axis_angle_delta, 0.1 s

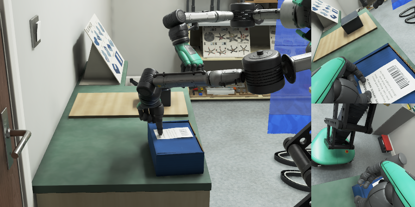R 467 -177 185, 18 -9 -98, -71 68 -20, 22, tips 15 28 124, 24 65 125, 6 65 125, -10 40 66, -22 40 59. L 571 -13 85, -16 -1 -99, -12 99 0, 9, tips 16 -31 124, 15 -66 125, 7 -44 74, -10 -40 66, -21 -39 59. Base. Camera 592 1365 682, -1 -94 -35, -100 1 -1

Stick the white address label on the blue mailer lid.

right position: 0.5 -2.7 0.3; rotation: 0.13 0.33 -0.93 12.4; gripper: 2.2; thumb: 0.0 0.0 0.0; index: 0.0 0.0 0.0; middle: 0.0 0.0 0.0; ring: 0.0 0.0 0.0; little: 0.1 0.0 0.0
left position: 0.0 0.3 -1.0; rotation: 0.61 0.78 -0.15 0.4; gripper: 3.0; thumb: -0.2 1.6 0.2; index: -0.1 -0.8 0.2; middle: 0.0 0.0 0.0; ring: 0.0 0.0 0.0; little: 0.0 0.0 0.0
base: 0.0 0.0 0.0
